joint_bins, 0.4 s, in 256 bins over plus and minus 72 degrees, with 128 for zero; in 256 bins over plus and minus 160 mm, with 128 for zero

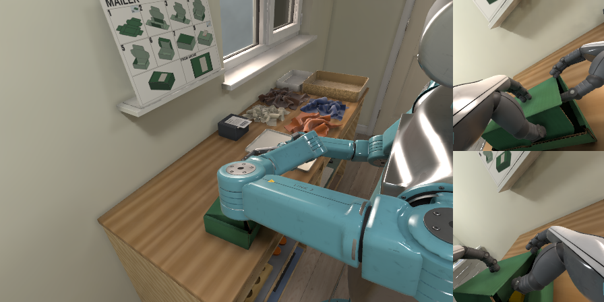R joints 19 28 -20 90 102 -41 8, 506 -101 103, -8 98 -20, 100 8 -2, 66, tips 14 7 124, 21 87 126, 5 89 126. L joints 86 -1 -102 102 38 -108 127, 449 -33 116, 17 1 -99, -90 -41 -16, 63, tips 15 -8 124, 21 -84 125, 5 -88 125. Torso joints 306. Base. Camera 167 513 686, 48 -66 -58, -83 -56 -6

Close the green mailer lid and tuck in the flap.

120 144 140 139 128 130 126 176 128 126 128 128 129 128 128 128 128 127 133 131 128 132 131 123 175 128 129 128 128 126 128 128 126 128 128 128 128 128
